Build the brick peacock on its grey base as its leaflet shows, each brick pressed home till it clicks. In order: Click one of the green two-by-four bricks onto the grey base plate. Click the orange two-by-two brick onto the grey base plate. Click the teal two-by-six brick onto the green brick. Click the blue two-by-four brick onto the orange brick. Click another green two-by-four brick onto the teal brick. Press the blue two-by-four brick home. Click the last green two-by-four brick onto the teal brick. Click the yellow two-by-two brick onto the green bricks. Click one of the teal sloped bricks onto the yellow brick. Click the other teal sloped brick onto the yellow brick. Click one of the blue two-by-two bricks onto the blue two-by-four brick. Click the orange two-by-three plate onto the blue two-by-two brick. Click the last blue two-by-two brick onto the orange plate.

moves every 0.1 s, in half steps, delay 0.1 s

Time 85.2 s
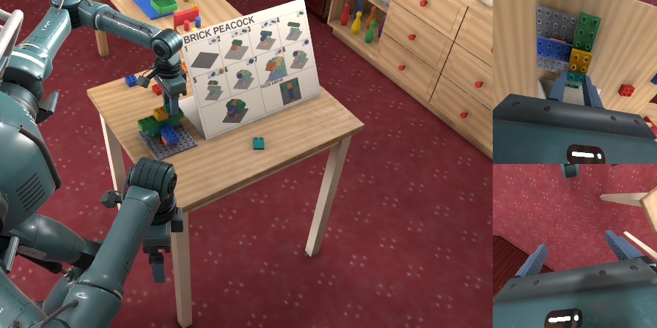C547 R471716389500600500495500600110e445674320 L461749529500600500446500584031e393692561

L496522501
L496524501
hold
hold
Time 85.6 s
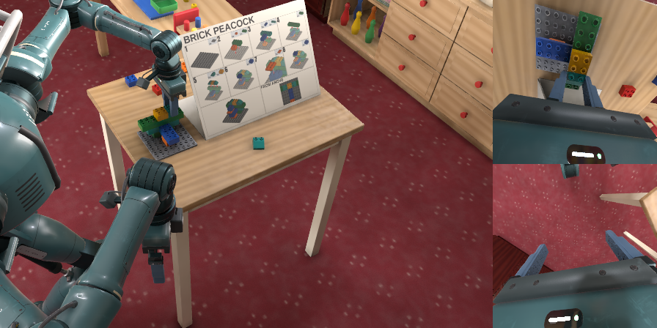C547 R471716389500600500495500600110e445674320 L461749529501600500446500584031e393692561

hold
L498510500
L500502500498500502514
L500500500
hold
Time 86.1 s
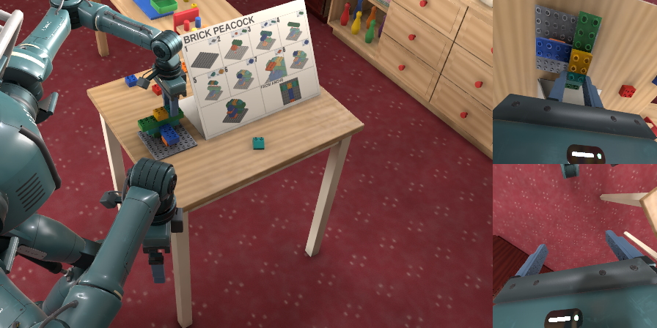C547 R471717389500600500495500600110e445674320 L461750529500600500447500584036e393692561

L500498500
hold
hold
L500480500
L501464496502498500505
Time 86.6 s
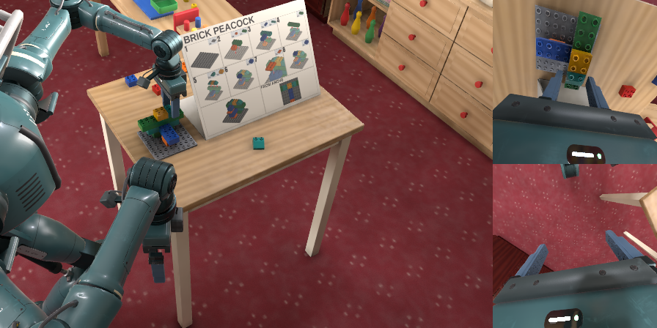C547 R471716389500600500495500600110e445674320 L461749529500600500446500584045e393692561

L505460473502492500500
Re500500502 L513468447500484500500e539484493
L531488427500474500500
L548508420500466500500
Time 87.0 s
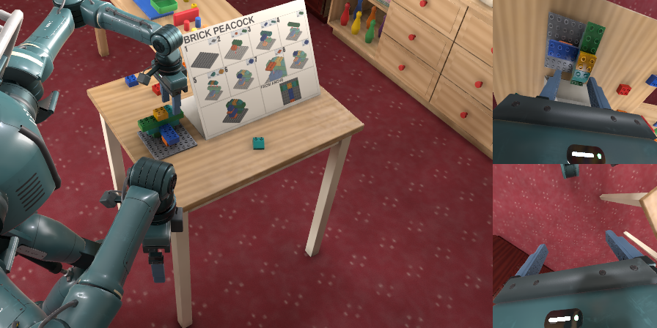C547 R471716389500600500495500600110e445674320 L462742523500600500442500581050e397690560

L565522423500464502500
L577522431500464500500
L585522442500464498500
L591520453500464498500e582498450
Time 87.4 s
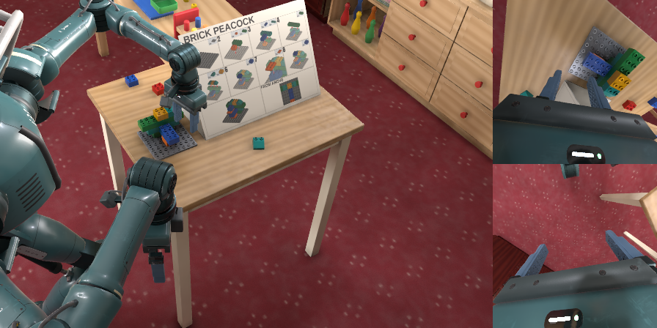C547 R471716389500600500495500600110e445674320 L475745507499600501423499564050e417689553

L596520468498464498500e579500445
L600520482500464498500e569502445
L602520502500464498500
L601518520500464498500
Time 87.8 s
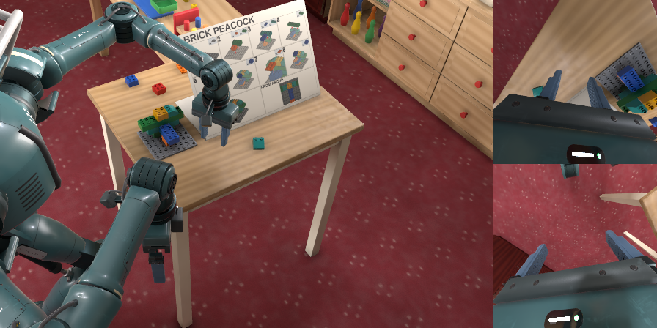C547 R471716389500600500495500600110e445674320 L495749500499600500409499541050e434689542

L595518540500464498500
L587516551500464498500
L571514554500464498500
L554510551500464498500
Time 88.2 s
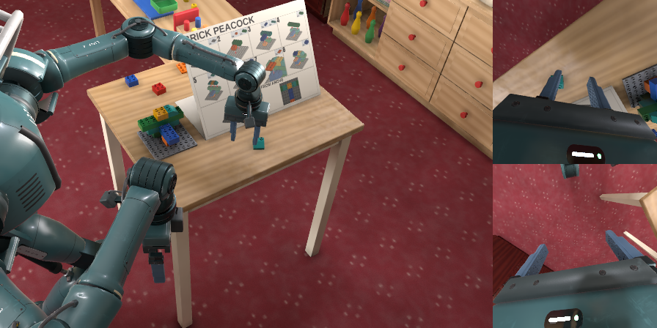C547 R471716389500600500495500600110e445674320 L515753507499600500401499516050e444692530

L536508540500472500500
L523504528502480500500
L511502516502488498500
L503500508
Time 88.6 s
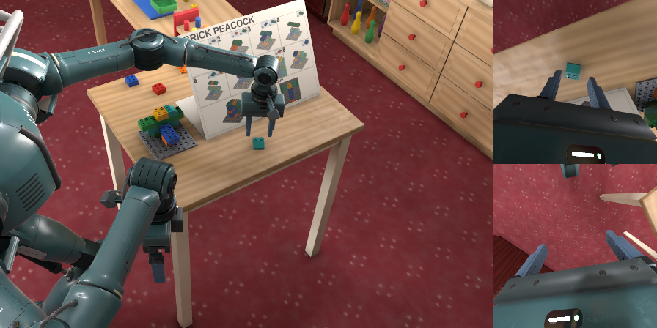C547 R471716389500600500495500600110e445674320 L523755515499600500400499495050e449694523

hold
hold
hold
L500516502
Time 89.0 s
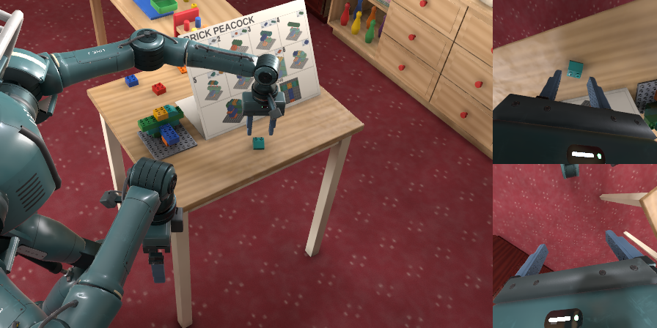C547 R471716389500600500495500600110e445674320 L524755516500600500400500492050e449694523

L499534504
L499542504
L500540502
L500532500
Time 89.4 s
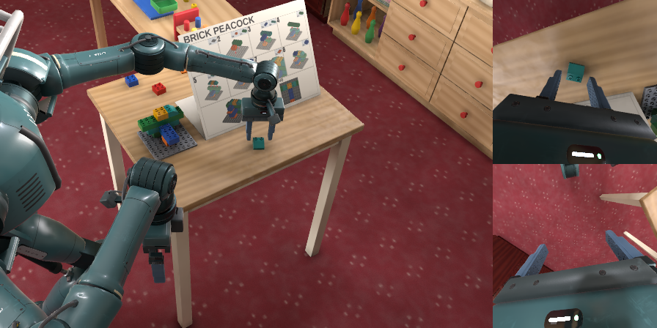C547 R471716389500600500495500600110e445674320 L524761516500600500400500492050e449697523

L500522500e503504495
L500510500
hold
hold
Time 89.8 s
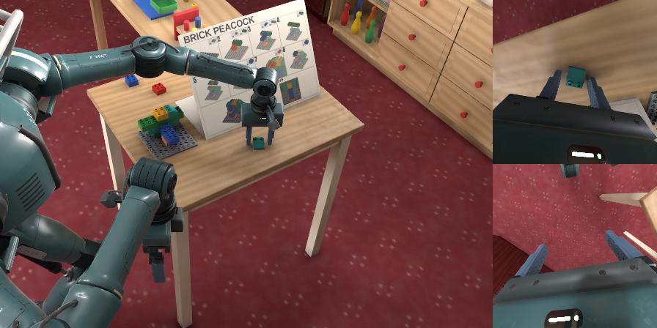C547 R471716389500600500495500600110e445674320 L524765516500600500400500493050e450699522

L500500500500498500460
L500500500500498500460
L500500500500500500460
L500500500500500500464
hold
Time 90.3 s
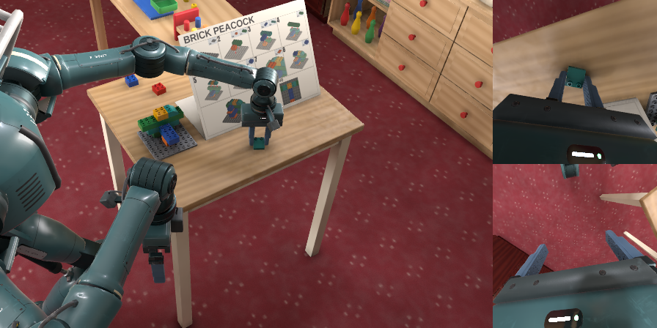C547 R471716389500600500495500600110e445674320 L524765516500600500400500492031e450699522

hold
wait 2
L500482498500504500500
L499460496500510500500
L497436482500518500500
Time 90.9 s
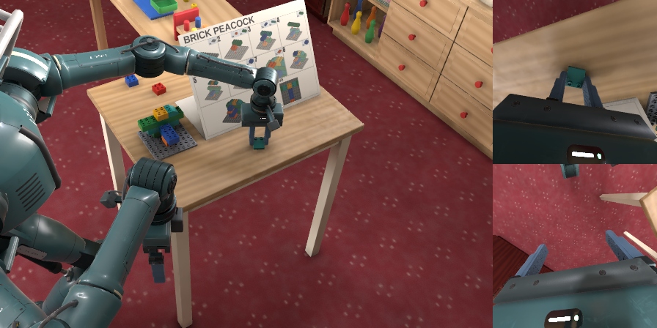C547 R471716389500600500495500600110e445674320 L523764516500600500400500493031e450698522

L491424463500526500500
L475428443500532500500
L458442435500534502500e482464526
L431462443500532502500
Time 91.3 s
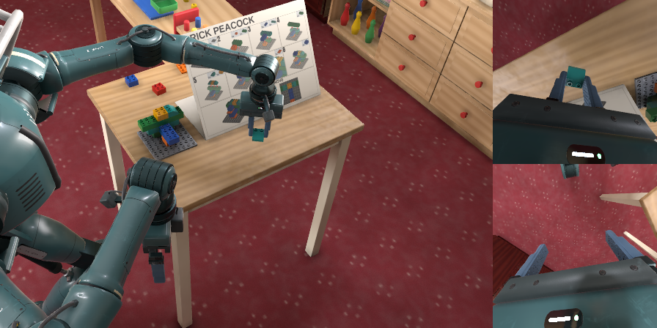C547 R471716389500600500495500600110e445674320 L521750509501600500401501510031e448691525

L410476462498532502500
L396484486498532502500
L393486503498534502500
L393488515500534502500e427492566
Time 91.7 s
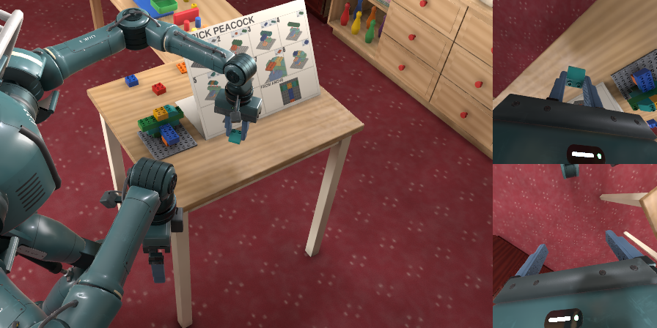C547 R471716389500600500495500600110e445674320 L504743500500600500406500534031e439687537

L394490523500532502500e424492561
L396490531498532502500
L399490537498532502500
L400490541500532502500
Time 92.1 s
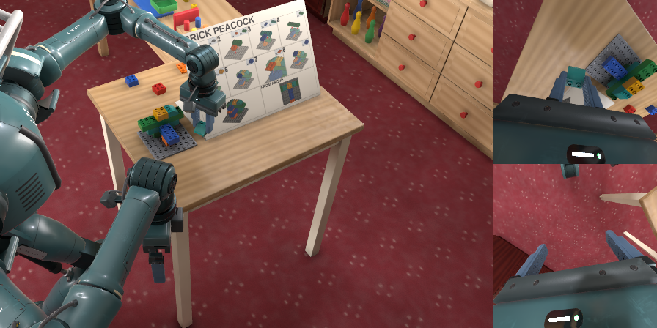C547 R471716389500600500495500600110e445674320 L482741504501600500417500556031e422687550

L400490543500534502500
L401492547500534502500
L405494548500532502500
L418502543500528502500
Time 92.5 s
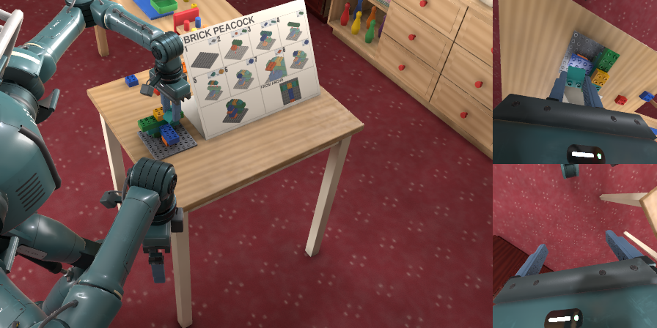C547 R471716389500600500495500600110e445674320 L461738513500600500433500574031e402689559

L435512534498524502500
L463522521498514502500
L487524508
L498518502
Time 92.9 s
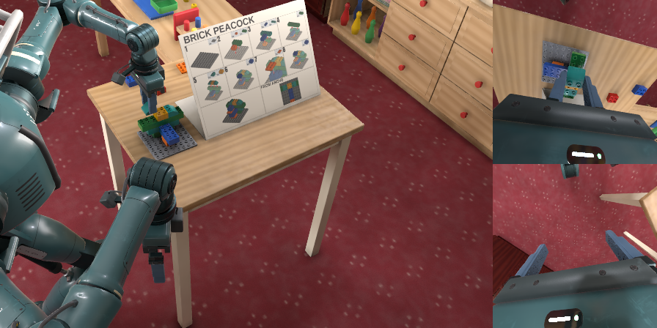C547 R471716389500600500495500600110e445674320 L447740520500600500446500584031e385691562

hold
hold
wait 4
L502502500
L502506500
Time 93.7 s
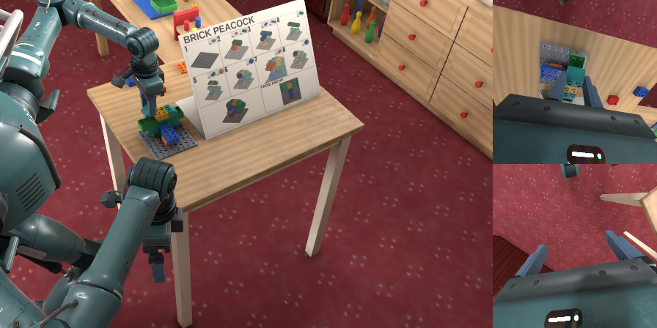C547 R471716389500600500495500600110e445674320 L447743520500600500446500584031e385692562

L502510498
L502512500
L502512500
L502514502
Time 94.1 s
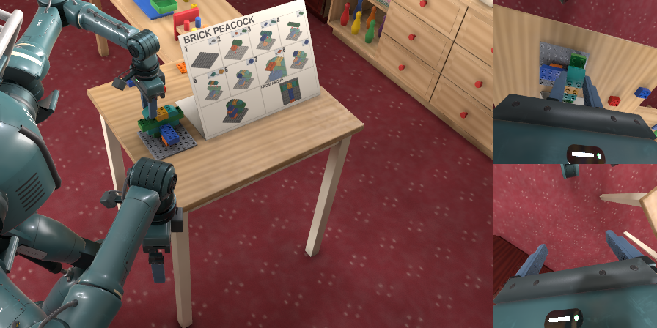C547 R471716389500600500495500600110e445674320 L447744520500600500446500584031e385692562

L500514502
L500514500
L500512500
L500510500
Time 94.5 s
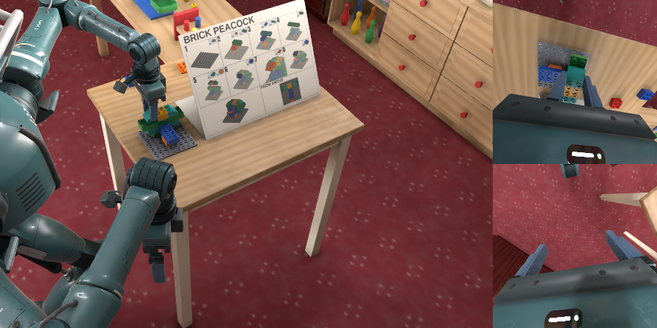C547 R471716389500600500495500600110e445674320 L448747520500600500446500584031e385692562

L498512500
L498516500
L496522501
L496528501
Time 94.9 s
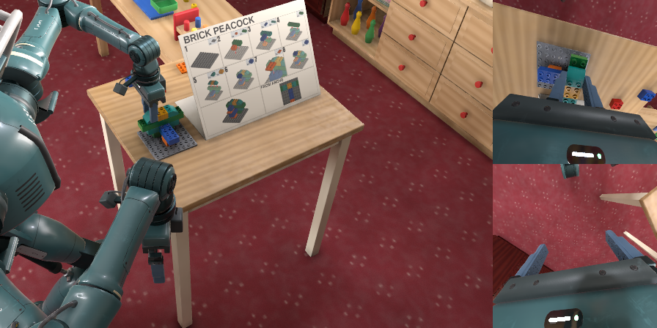C547 R471716389500600500495500600110e445674320 L448748520500600500446500584031e386692562

hold
hold
hold
L498508500
L500498500500500502514
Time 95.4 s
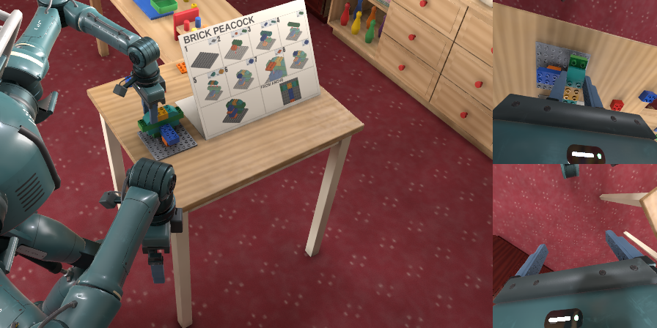C547 R471717389500600500495500600110e445674320 L448749520500600500446500584031e385692562

hold
L500496500
L500498500
hold
